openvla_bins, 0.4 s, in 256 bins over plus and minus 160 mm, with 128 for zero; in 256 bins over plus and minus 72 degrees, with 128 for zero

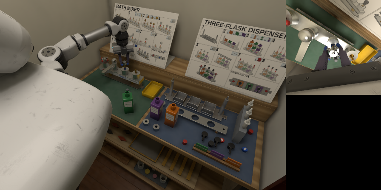R -110 -196 965, 1 72 70, 97 -18 16, 30. Camera 676, -1 -72 -69

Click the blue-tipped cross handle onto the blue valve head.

128 130 129 128 128 128 47
